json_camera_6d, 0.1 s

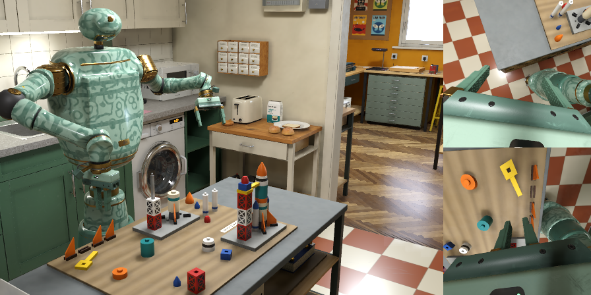R -379 188 1509, 0 96 27, -91 -11 40, 24. L -45 -116 2205, 21 96 -20, -91 11 -39, 110. Base. Camera 759, 0 -96 -27
{"right": {"position": [-0.379, 0.188, 1.509], "rotation": [-0.417, 0.242, -0.876, -0.909, -0.110, 0.402], "gripper": 0.024}, "left": {"position": [-0.045, -0.116, 2.205], "rotation": [0.355, -0.265, -0.896, -0.912, 0.114, -0.395], "gripper": 0.110}, "base": [0.000, 0.000, 0.000]}

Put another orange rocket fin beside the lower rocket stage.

{"right": {"position": [-0.424, 0.213, 1.496], "rotation": [-0.495, 0.231, -0.838, -0.869, -0.133, 0.476], "gripper": 0.024}, "left": {"position": [-0.046, -0.115, 2.205], "rotation": [0.355, -0.265, -0.897, -0.912, 0.114, -0.395], "gripper": 0.110}, "base": [0.000, 0.000, 0.000]}
